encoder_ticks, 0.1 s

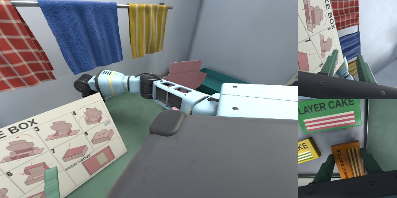R joints 104 29 -75 64 77 -88 43, 644 -238 819, 2 5 -100, -17 -98 -5, 57. L joints 15 4 -36 133 -19 0 75, 399 2 993, 74 -48 47, -61 -16 78, 41. Torso joints 373. Base. Head -57 41. Camera 172 -70 1283, 40 -63 -66, -84 -54 0
3236,2383,1190,2775,2926,1045,2533,57,2214,2098,1638,3561,1828,2048,2907,41,373,0,0,2048,1395,2517

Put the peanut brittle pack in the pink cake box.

3229,2490,1180,2919,2950,1036,2556,47,2214,2098,1639,3561,1828,2049,2907,41,374,0,0,2048,1396,2517
